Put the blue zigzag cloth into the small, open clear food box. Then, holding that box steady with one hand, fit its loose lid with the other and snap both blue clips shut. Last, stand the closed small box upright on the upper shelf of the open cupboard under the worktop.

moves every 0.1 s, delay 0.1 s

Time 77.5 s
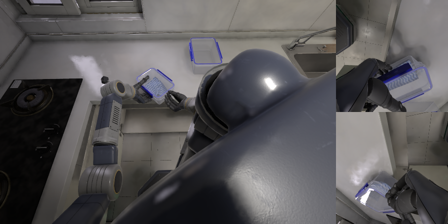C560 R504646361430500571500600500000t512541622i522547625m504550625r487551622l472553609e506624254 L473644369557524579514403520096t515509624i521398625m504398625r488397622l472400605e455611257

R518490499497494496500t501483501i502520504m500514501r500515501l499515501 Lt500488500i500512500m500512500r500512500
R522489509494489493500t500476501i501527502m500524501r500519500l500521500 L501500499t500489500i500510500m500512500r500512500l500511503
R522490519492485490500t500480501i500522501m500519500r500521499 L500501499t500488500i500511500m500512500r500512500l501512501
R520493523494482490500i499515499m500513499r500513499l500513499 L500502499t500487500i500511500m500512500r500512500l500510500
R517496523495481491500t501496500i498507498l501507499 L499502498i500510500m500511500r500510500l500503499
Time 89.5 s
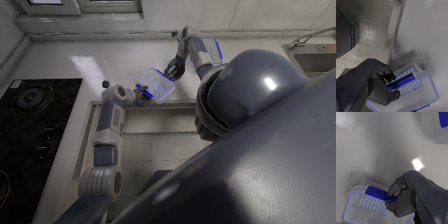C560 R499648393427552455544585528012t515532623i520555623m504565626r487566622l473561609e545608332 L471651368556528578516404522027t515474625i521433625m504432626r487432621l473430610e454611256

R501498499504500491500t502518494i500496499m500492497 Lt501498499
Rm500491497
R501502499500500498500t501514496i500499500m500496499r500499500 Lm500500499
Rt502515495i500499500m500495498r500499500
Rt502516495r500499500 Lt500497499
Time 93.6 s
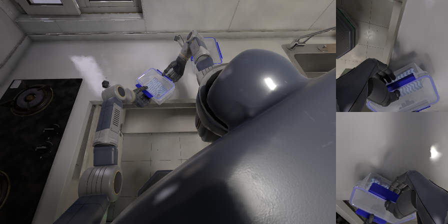C560 R496649392421523443518597513020t515529623i521564625m505564624r487564621l473566609e540600340 L471651368556528578517404523026t515474624i521433625m504433625r487432621l473430610e454611256

R501497499507501490500
R502497500508501489500
R501497501508501488500t504536485i499479493m500493499r501495499e500507494
R501496500507500488500t505534485i499482494l501496500
R501496500507500489500t505535485
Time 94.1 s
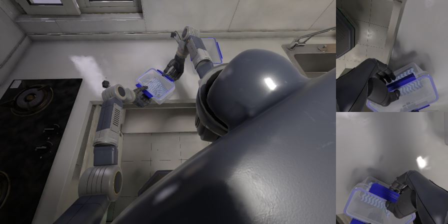C560 R497648393427545448536590526012t514533623i521559624m505561624r488562621l473567609e542604336 L471651368556528578516404522026t516474624i521433625m504432625r487432621l473430610e454611256

R502496500507500490500t504524489i499486494m500491497l500497500
R502496500506500491500t504518493i500491497m500491497l499499500
R502497500506500492500t503512496i500494498m500494498 Lt500496499
R502497500504500495500t503507499i500497500m500497499r499500500l500499500
R502498500t502503500i500499500r499502501l501499500 Lt500496499
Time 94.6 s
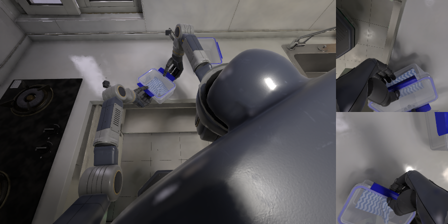C560 R497648393436562455550578537003t514539622i521555623m505560625r488559620l472566609e544607333 L472651368556528578516404523027t515474624i521433625m504432625r487432621l473430610e455611256

Rt502500500i500500501m499499499
Rt501498500i500501500m499501500
Rt501497500i500501500l499500500
Rt500499501
hold
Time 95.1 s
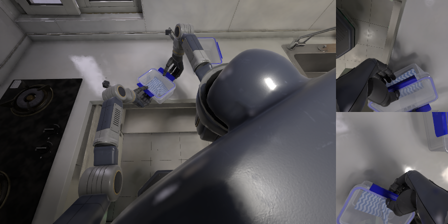C560 R498648394437563455551578537008t515535623i521557624m504559624r487561621l473566609e544606333 L471651368556528578516404523026t515474624i521433625m504432625r487432621l473430610e454611256

Rt500502500
R500500498t500499500i500502501m500502501r500502500l500501500
R500501498t500495500i500507501m500505501r500505500l500502500
R500502499t500491501i500510501m500507501r500506500l500503500
Rm500506500l500503500
R499501498t500494500
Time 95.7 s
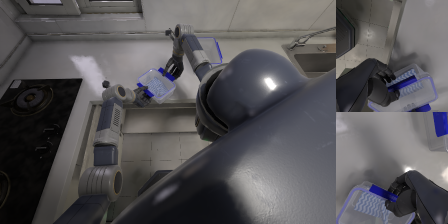C560 R498648394437563455551578537022t515528624i521566625m504566625r487567621l473569609e544606333 L471651368556528578516404522026t515473624i521433625m504432625r487432621l473430610e454611256

R500501498499500500500t500498500
R500502499496500505500
R500503499493500511500
R499504498491500513500 Lt501497500
R499505498491500513500
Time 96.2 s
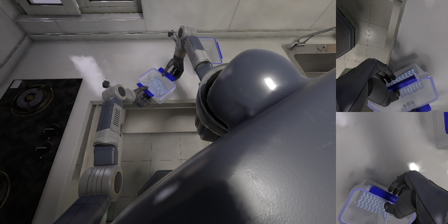C560 R498650394431552450542586530026t515526624i521567625m504567625r487568621l473570609e543606334 L471651368556528578516404522026t515473624i521433625m504432625r487432621l473430610e454611256

R500504499491501513500
R500504498491501511500
R498502497495500507500
R498501496498500504500
R498500496499500502500
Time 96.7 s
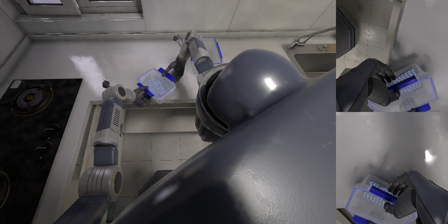C560 R497651393422529445524596517026t515526624i521567625m504567625r487568621l473570609e541601338 L471651368556528578516404522027t515474625i521433625m504432625r487432621l473430610e454611256

R498500496499500501500 Lt500496499
hold
Rt501501500
Rm501500501
Rt501502500
hold
R499500498m500501501 L501500499t500498500
R499501498500501500500 L502501500500501500500
R499501498501502499500 L502501501499502500500
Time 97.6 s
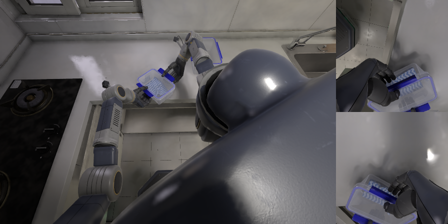C560 R496651392422528444523596516027t515525625i521567625m505567625r487568621l473570609e540601339 L471651368556528578516404522026t515473624i521433625m504432625r487432621l473430610e454611256

R499501498501502499500t500503499 L501501501499502500500
R500501498500502499500 L502501500t499497499
R500502498 L502502500500501501500
Rt500504499 Lm500501500
Lt500496499
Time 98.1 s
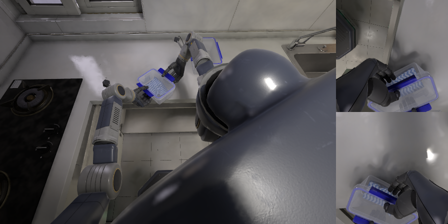C560 R496652393420529447524596516028t515525624i521567625m504567626r487568621l473570609e541603338 L471652368558528576517404522027t515475624i521433625m504432625r487432621l473430610e454610257

Rt500505499m499501500 L502501500499500500500t500495499
Rt501506499
hold
Rt501506499 Lt500494500
Rt501507499
R499501498501501499500 L502501499501500499500t500493500
R499501498502501497500 L501501499502500499500
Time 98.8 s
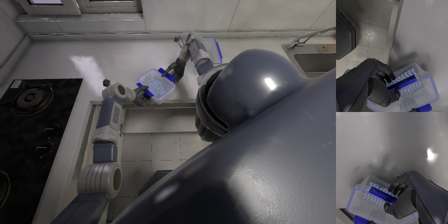C560 R496652393420529447524596516028t515525624i521567625m503568626r487568621l473570609e541603338 L471652369558529576518404523028t515475625i521433625m504433625r487432621l473430610e454609258

R499501498502500497500t501507499m501499500 L501501499502500498500t500493499
R499501498501500497500 L501502499502500498500
R499501498501500498500t501508499
L502501499t500493498
hold
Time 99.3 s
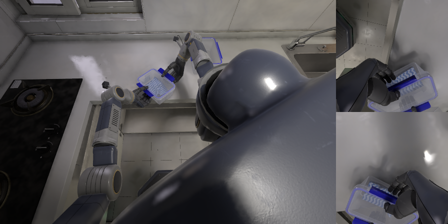C560 R496652393421533448528594518027t515525624i521567625m504567626r487568621l473570609e542604337 L471652368559525577515403519027t515475625i521433625m504433625r487432621l473430610e454611256

hold
Rt501508499 L502495497496501503500t500496498i500497500m500497500r500497500l500497500
R499502497 L502490494493500505500m500496500
L500488493492499506500t500498499m500497500
R499502497 L498487493492500506500t500503500
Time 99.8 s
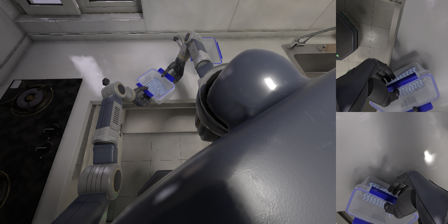C560 R496652393421533448527594519027t514525625i521567625m504567626r487568621l473570609e542604336 L472650366557533575520406526026t515471623i521431625m504430625r487430621l473427610e454610257

Rt502509498 L495490492495500504500t500505501
L493495490t500505501
Rt502510498 L491500489
L491501491
L494506494
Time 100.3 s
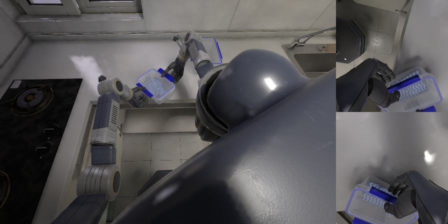C560 R496651392421533448527594519027t514525625i521567625m504568625r487568621l473570609e542604336 L468647362555540573524409532031t515476624i521430625m504429625r487429621l473427610e453611257

Rm499500500 L497510496
Rt503510498 L499513497
Rt503511498 L500513498
L501513500t500501500
L502512501
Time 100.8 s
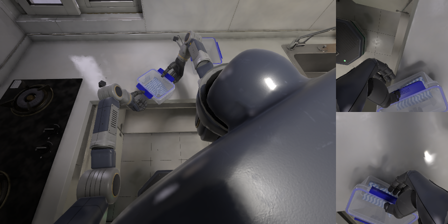C560 R496651393421533448527594519027t515525625i521567625m504568625r487568621l473570609e542604336 L467653361555540573524408532032t515477624i521430625m504429625r487429621l473427610e453613255

R499502498 L504508503
Rt503511497m500499499 L505504504
hold
Rt503511497 L502500500t500501501
hold
Rt503511498m501498500
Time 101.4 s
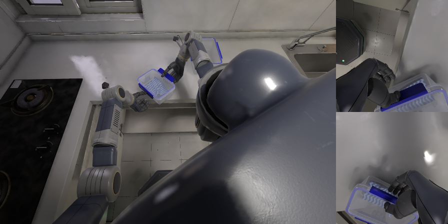C560 R496651393421533448528594519027t515526624i521567625m504568625r487568621l473570609e542604336 L468657362555540573524408532031t515475624i521430625m504429625r487429621l473427610e453611256

hold
Lt500503501
Rm500498500
Rt502508498i500503500m500501500r500503500l500503500 L501499500
Rm500502500 L499494499t500504500
Rt502507498 L498489499501500499500
L499488503504500497500
R499502498500500499500t502507499 L502490507506500496500
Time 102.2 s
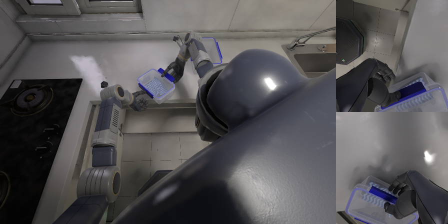C560 R496652393421533448527594519029t515525624i521570625m504570625r487570621l473572609e542604336 L468654362556539573524408531033t515477625i521430625m504429625r487429621l473427610e453612255

Rt502506499 L505492509505500497500
Rt502505499 L508494510503500498500
Rt501504500 L510497511
R498502496t501502500 L512500510
R500498495500499498500m499499501 L512503508500501500500t502504501
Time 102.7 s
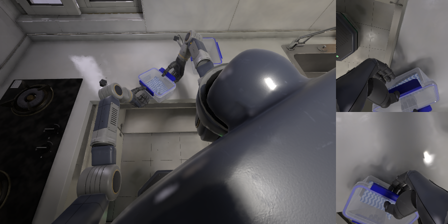C560 R497651394421534449528594519028t517527623i521570626m505572625r487570621l473573609e542604337 L469650367557531576519405524032t514476624i521430625m504429625r487429621l473427610e454611257

R501493494501499496500t500501500 L510505505
R502490493502500496500t499500501m499496501 L509506502t499501501
R503489495502500498500t498497501m499493500 L508504500t497499501
R504491499t498496501m499490499 Lt495498501
R505494503500500500500t499496500i500495499m500488498
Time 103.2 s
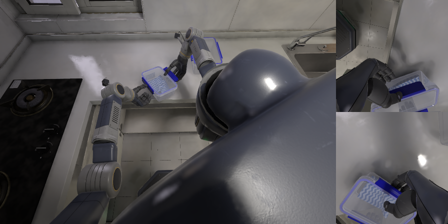C560 R500648393424541450534591523033t516527624i521574626m504578627r487571621l473573609e545605334 L471651368558529576518404524035t519479625i521430625m504429625r487429621l473427610e454609257

R506497505m500489498 Lt495500500
R507500506i500499500m501491498 Lt496500500
R506506504i500501500m501495498
R504510501 Lt501500499
R502512500m500502500 L500500498t502500499
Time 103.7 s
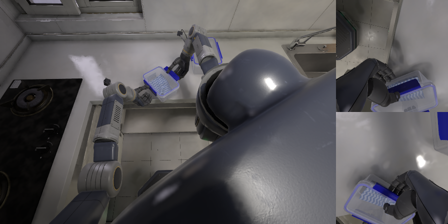C560 R504649396424541449534591522029t515523624i521570625m504565625r487571621l473573609e545601337 L472652369558530576519405524033t513477625i521430625m504429625r487429621l473427610e454609258

R500512499m500505501e492500502
R499512498m500506501e492501501 Lt501500500
R497513496t500504500e495503500
R495512493t500509499
R494510492t501514499
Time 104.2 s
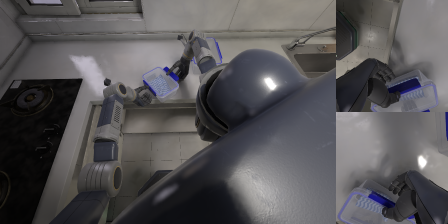C560 R504654397424540450533592523043t514512625i521570625m504570625r487571621l473573609e543601338 L472652369558531576519405524033t515477624i521430625m504429625r487429621l473427610e454609259

R496507494t501520498
Rt501524498
R498506495t502526497
Rt502529497
Rt502531496 Lt500499500
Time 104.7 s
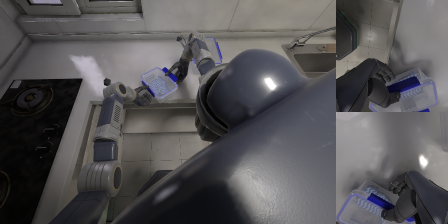C560 R503655396423540450533592523046t514509625i521570625m504570625r487571621l473573609e542602338 L472652369558531576519405524033t515477624i521430625m504429625r487429621l473427610e454608259

Rt502533495
Rt502535494
Rt503536493
Rt503538492 L500500500
R499509496
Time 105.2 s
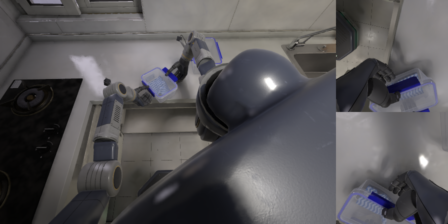C560 R502654396423539450532592523043t514512625i521570625m504570625r487571621l473573609e543602338 L472652369558531576519405524033t515477624i521430625m504429625r487429621l473427610e454608259

Rt503538491 L500500501
Rt503538491
Rt503538490 L500500500t501498500
Rt504539490
R499509496t504539489 L499499501500503500500
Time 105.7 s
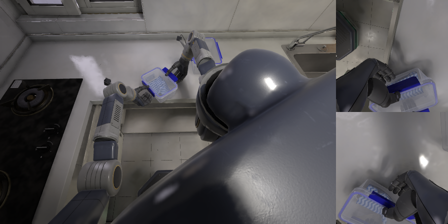C560 R502654397423539450532592523041t514514625i521570625m504570625r487571621l473573609e543602339 L472652370558531576519405524033t515477625i521430625m504429625r487429621l473427610e454608260

R499507496 L498497502500506500500
R500505496 L498496503500506500500
R500504496 L500496502
R500504496 L503497502t500500499
R500504496 L506499504
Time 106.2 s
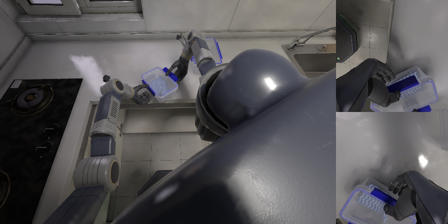C560 R502652396423540449533592523033t514523624i521570625m504570625r487571621l473573609e543602338 L472650370563530571520405523032t515476625i521430625m504429625r487429621l473427610e453605262

R500504496t503529491 L507501505
R500505497t503526491 L506502504
Rt503524492 L505502503
Rt503522493 L504504502t499498500
R500507497t503521494 L502505501t499498501
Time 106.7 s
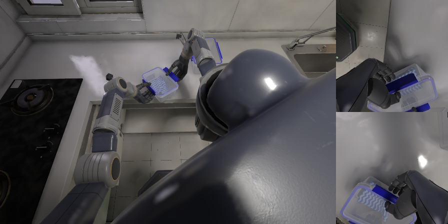C560 R502651396424540450533592523027t515528623i521570625m504570625r487571621l473573609e544603338 L475651373563530571520405522034t515478624i521430625m504429625r487429621l473427610e454603264

Rt503520494 L501506500t499497501
R499507495499501499500 L498505498499501500500t500496500
R496507491499503499500t502520495 L494503496499503500500t500495500
R495506488500504498500t502520495 L491501494500504500500t500494499
R493507486500504498500t502518495 L489500493500504500500
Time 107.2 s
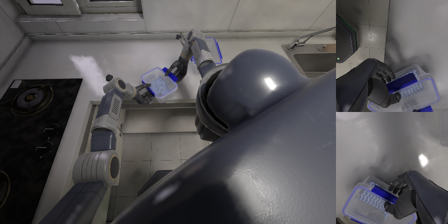C560 R501651394422540452533592522028t516528623i521570625m504570625r487571621l473573609e544605336 L473652372565530569521405522035t515480625i521430625m504429625r487429621l473427610e453602265

R491507484499504499500t501517496 L488500492500504500500t500493499
R491507484499504499500t500517496 L488501492500503500500
R492507486500503499500t500516496 L489501493500503500500t501493499
R493507487500503499500t499515496 L491501495500503500500
R495507490t499515496 L494501496499502500500
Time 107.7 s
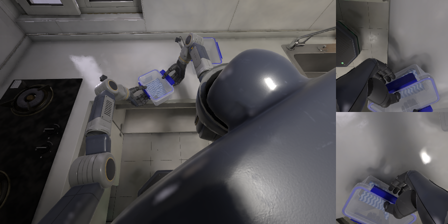C560 R497651389419540458535592520029t517527624i521570625m504570625r487571621l473573609e545611329 L468652368570530565522405521034t514479625i521430625m504429625r487429621l473427610e450604263

R497506493t499514497 Lt501492499
R497506494499500498500
Rt498513497 Lt502492498
Lt502492498
R498506495t498512497 Lt502492498
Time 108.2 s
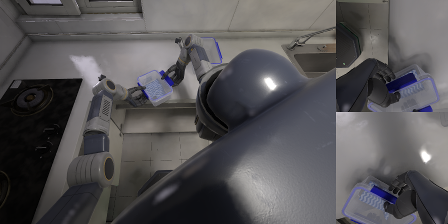C560 R496651388418540459536592519029t516526624i521570625m504570625r487571621l473573609e545613327 L467652368571531564522405521033t514478625i521430625m504429625r487429621l473427610e449603263

Rt498512498
Rt498511498
Rt497511498
L500502499
Rt497511498 L502502500t502492499
R497504495 L503502501
R497502495 L504502501
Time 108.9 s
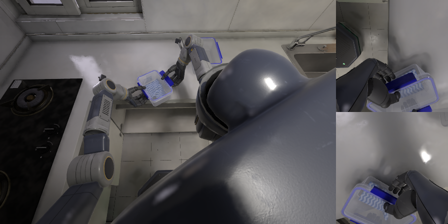C560 R497651388418540459536591519030t516525624i521570625m504570625r487571621l473573609e545613327 L467652368571530564522405521033t515477624i521430625m504429625r487429621l473427610e450603264

R496500495t497510498
R496499494t497508498 L503503500
R496497495t497505499
R498495496t497502499 L503503499500499501500
R505494497500501500500t498500500
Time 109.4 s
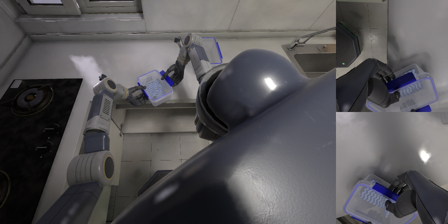C560 R496650387419541459536591519024t514532623i521570625m504571625r487571621l473573609e545613326 L468652369571530564522405520032t514477624i521430625m504429625r487429621l473427610e450603264

R514493498500504500500t499497501m500498500
R515495499500504500500t502493501 Lt502492499
R508497499500502500500t502492501
Rt502494501
hold
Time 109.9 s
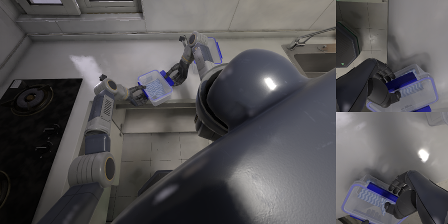C560 R500647387417541462537591517030t514525624i521570625m504570625r487571621l473573609e547614325 L468652369570530565522405520033t516477624i521430625m504429625r487429621l473427610e450603263

hold
hold
R504500502
R509499505 Lt501492499
R512499506500501500500
R511501505
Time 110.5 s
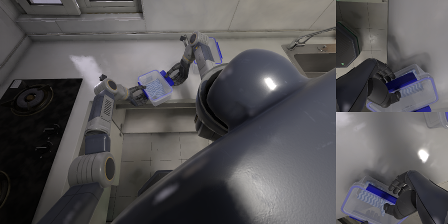C560 R502647388417541462537591517032t515523624i521570625m504570625r487571621l473573609e548613325 L468652369570530565522405520033t516477624i521430625m504429625r487429621l473427610e450603263

R507506504
R504510502 Lt500491499
R502513500
R501514499
R499513498
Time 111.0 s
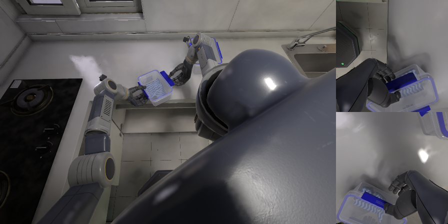C560 R506651390417541463537591516032t515523625i521570625m504570625r487571621l473573609e549612326 L468652369570530565522405520033t515477625i521430625m504429625r487429621l473427610e450603263

R497511497
R494508496e494505497
R493505495e493505496
R495501496
Rm500501500
